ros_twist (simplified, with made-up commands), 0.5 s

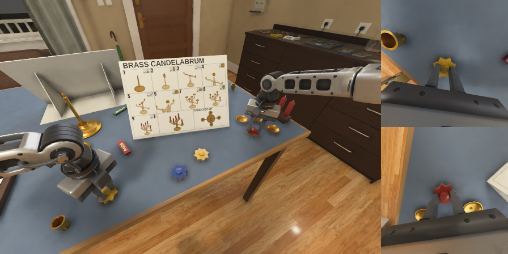R 517 -364 26, 0 0 -100, 61 79 0, 29. L 351 192 25, 0 0 -100, 84 -55 0, 23. Base. Camera 122 -15 447, 73 -13 -67, -18 -98 0

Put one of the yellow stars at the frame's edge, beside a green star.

right_twist: {linear: {x: 0.001, y: 0.002, z: 0.032}, angular: {x: 0.00, y: 0.00, z: 0.00}}
right_gripper: {position: 0.000}
left_twist: {linear: {x: 0.000, y: 0.002, z: 0.032}, angular: {x: 0.00, y: 0.00, z: 0.00}}
left_gripper: {position: 0.000}
cmd_vel: {linear: {x: 0.000, y: 0.000}, angular: {z: 0.000}}
